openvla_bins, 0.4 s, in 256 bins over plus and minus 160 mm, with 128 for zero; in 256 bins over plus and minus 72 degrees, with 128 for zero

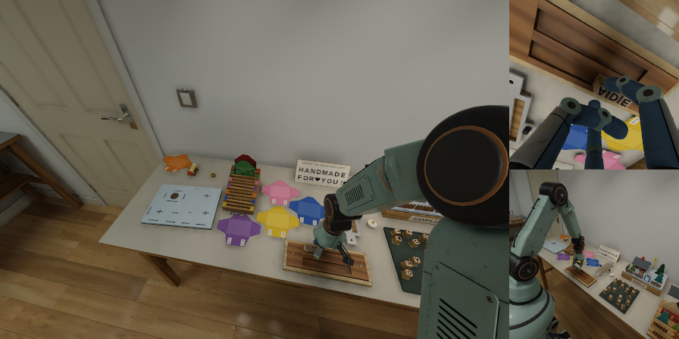R 236 276 676, 4 72 70, -97 -13 19, 33, tips 0 29 102, 20 12 147, -19 11 147. Base. Head 11 44. Camera 737, 0 -71 -70

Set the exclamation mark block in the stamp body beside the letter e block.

193 112 124 130 159 159 61 128 128 128 128 128 128 128 128 128 128 128 128 128 128
